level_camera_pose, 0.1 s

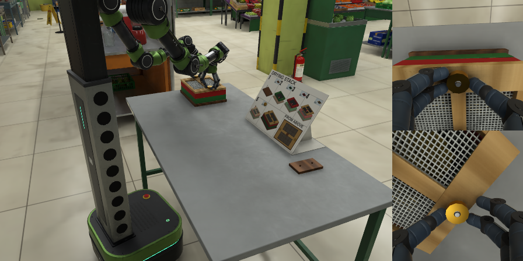R 75 634 1790, 2 100 0, 90 -1 -44, 30, tips 0 -22 144, 12 33 148, -12 18 145. L -9 634 2009, -1 100 -1, 97 1 24, 25, tips 0 23 144, 12 -20 146, -12 -19 146. Base. Camera 746, -1 46 89, 100 1 0
R519659698502600500590499456030t500500500i500500500m500500500 L498658752499600499597501524025t500500500i500500500m500500500 B500500500

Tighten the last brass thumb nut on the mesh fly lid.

R518658699500600501595500469010t500511497i500479495m500493499 L498659753501600500593499536015t500492498i500506499m500506499
